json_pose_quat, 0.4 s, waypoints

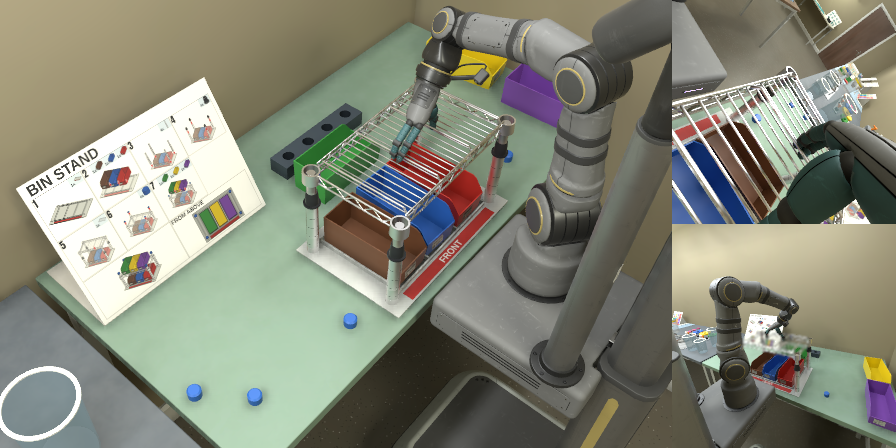R 363 13 237, 11 0 -99, -18 98 -2, 81, tips 24 -15 98, 11 97 98, -2 94 101. Base. Camera -201 884 1146, 44 -51 -74, -75 -66 1
{"arm": {"position": [0.363, 0.013, 0.237], "rotation": [0.055, -0.093, 0.994, -0.004], "gripper": 0.081, "thumb": [0.024, -0.015, 0.098], "index": [0.011, 0.097, 0.098], "middle": [-0.002, 0.094, 0.101]}, "base": [0.000, 0.000, 0.000]}

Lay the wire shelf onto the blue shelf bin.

{"arm": {"position": [0.362, 0.013, 0.203], "thumb": [0.013, 0.005, 0.098], "index": [0.013, 0.079, 0.104], "middle": [0.006, 0.037, 0.062]}}
